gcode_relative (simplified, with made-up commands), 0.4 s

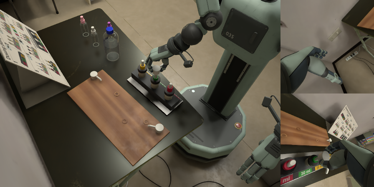R 401 -154 154, 2 -2 -100, 66 -75 3, 23, tips 13 22 104, 20 57 105, 6 57 105, -8 34 52. L 487 282 215, 0 0 -100, -100 0 0, 81, tips 13 10 103, 18 -89 104, 3 -89 105, -11 -90 102. Base. Camera 845 209 827, -39 -40 -83, -73 69 1

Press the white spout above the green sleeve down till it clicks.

T1 G91 G1 X-0.3 Y-0.1 Z16.6 A0.0 B0.0 C0.0 S7.9
T1 M100 (ring) 0.0 0.0 -2.6
